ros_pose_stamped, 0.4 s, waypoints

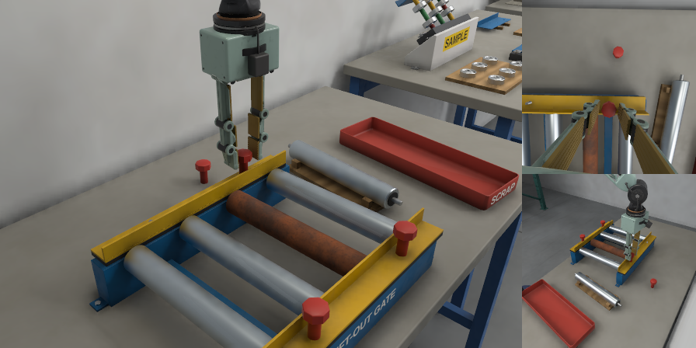R 846 398 152, 0 0 -100, -12 -99 0, 47. Base. Camera 224 1004 611, 59 -62 -51, -73 -69 -1
pose: {position: {x: 0.8461, y: 0.3982, z: 0.1515}, orientation: {x: 0.998, y: -0.059, z: -0.002, w: 0.000}}
gripper: {position: 0.0467}
base: {forward: 0.0000, left: 0.0000, turn_left: 0.000}

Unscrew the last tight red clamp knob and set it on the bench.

pose: {position: {x: 0.8457, y: 0.3980, z: 0.1511}, orientation: {x: 0.923, y: -0.384, z: -0.002, w: 0.000}}
base: {forward: -0.0001, left: -0.0001, turn_left: 0.000}
